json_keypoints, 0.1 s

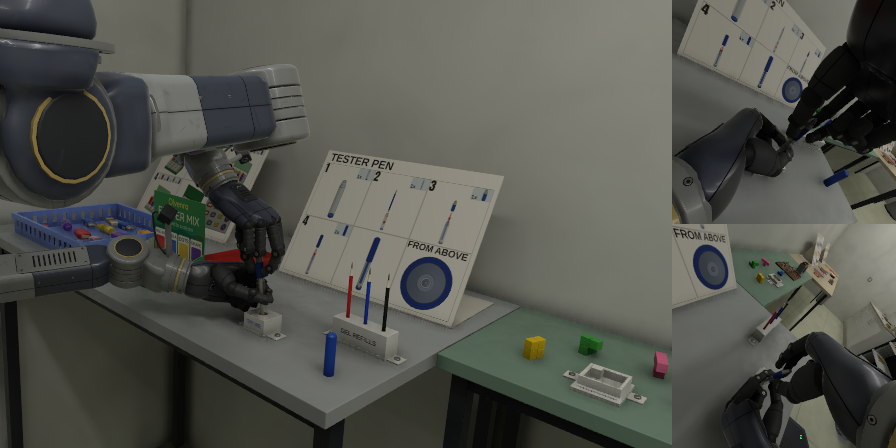R 522 11 972, 7 -8 -99, 21 -97 9, 15, tips 15 32 124, 23 62 125, 6 62 125, -9 40 66, -22 39 59. L 527 -3 917, 11 -96 -26, -99 -11 0, 0, tips 18 -42 122, 18 -49 123, 6 -45 63, -10 -43 56, -22 -42 51. Base. Camera -84 -656 1248, 75 63 -22, 66 -75 8
{"right": {"points": [514.0, 19.7, 1091.1, 518.7, 27.6, 970.2, 526.2, -6.3, 973.2], "thumb": [14.7, 32.0, 124.4], "index": [23.5, 61.6, 125.4], "middle": [5.9, 62.2, 125.0], "ring": [-9.4, 39.7, 66.4], "little": [-21.5, 39.0, 59.2]}, "left": {"points": [513.8, 112.3, 948.7, 516.8, -4.0, 917.2, 536.7, -1.7, 917.2], "thumb": [17.5, -42.1, 121.6], "index": [17.7, -48.6, 123.2], "middle": [6.4, -44.6, 63.2], "ring": [-10.0, -43.2, 55.7], "little": [-22.0, -42.0, 50.8]}, "base": [0.0, 0.0, 0.000]}

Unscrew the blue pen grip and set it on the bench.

{"right": {"points": [514.7, 21.6, 1092.5, 525.3, 29.8, 972.0, 520.5, -4.9, 974.3], "thumb": [15.1, 31.9, 124.4], "index": [23.4, 61.5, 125.4], "middle": [5.9, 61.5, 125.0], "ring": [-9.5, 39.9, 65.7], "little": [-21.3, 39.1, 59.0]}, "left": {"points": [514.8, 123.9, 948.3, 519.5, 7.7, 917.0, 539.3, 10.2, 917.0], "thumb": [19.6, -70.0, 105.0], "index": [23.7, -18.4, 103.7], "middle": [6.4, -44.6, 63.1], "ring": [-10.1, -43.5, 55.6], "little": [-21.5, -41.5, 51.1]}, "base": [0.0, -0.1, 0.000]}
